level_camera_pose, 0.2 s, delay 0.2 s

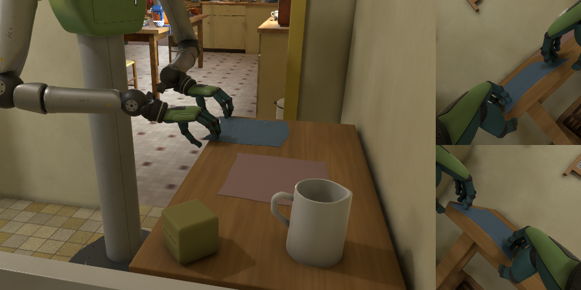R -31 403 1002, 53 85 1, 85 -53 3, 41, tips 15 20 124, 21 75 126, 4 76 125, -12 76 122, -27 77 109. L 6 402 1179, 47 85 -24, -76 53 38, 37, tips 15 -23 124, 21 -74 125, 4 -77 125, -12 -74 122, -28 -76 109. Camera 1183, 0 39 92, 100 0 0
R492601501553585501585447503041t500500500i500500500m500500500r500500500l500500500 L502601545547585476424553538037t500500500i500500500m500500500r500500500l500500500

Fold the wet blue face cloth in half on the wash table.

R493600500553585501585447503025t501513498i500490498m500494499r500492500l500492500 L503600545547585476424553538030t500497501i500506500m500506500r500506500l500504500
